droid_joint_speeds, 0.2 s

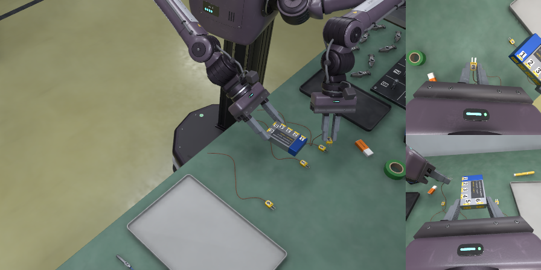R joints 117 -13 -119 78 -1 8 -58, 453 356 168, 10 85 -51, 99 -12 0, 60. L joints 51 120 -42 132 -69 -3 147, 368 495 140, 42 28 -87, 56 -83 1, 15. Torso joints 648. Camera 1217 590 1059, -55 -33 -77, -53 85 2

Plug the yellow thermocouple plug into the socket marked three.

[0.01, 0.01, 0.01, 0.01, 0.00, 0.00, 0.00, 0.65, 0.44, 0.24, -0.15, 0.26, 0.27, 0.53, -0.95, 1.00, -0.004]
